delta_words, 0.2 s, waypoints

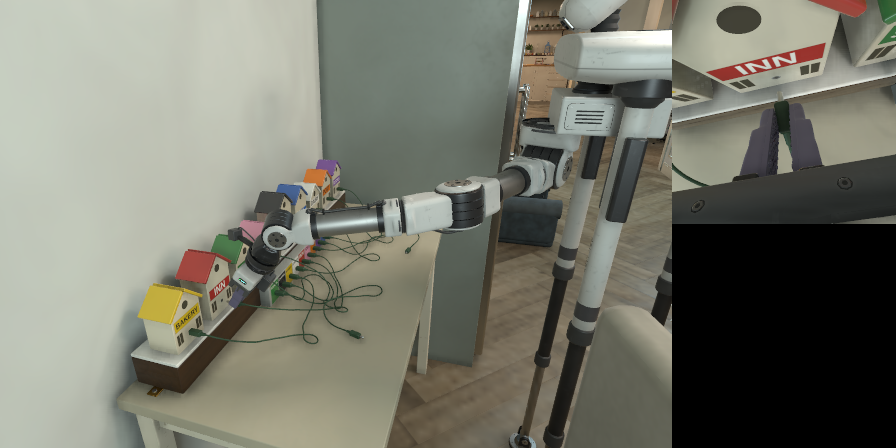R -238 529 806, -52 84 17, 32 1 95, 12. Base. Camera 642, -1 40 92, 100 3 0

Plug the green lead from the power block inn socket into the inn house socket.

R right 1 close 12 B500500500
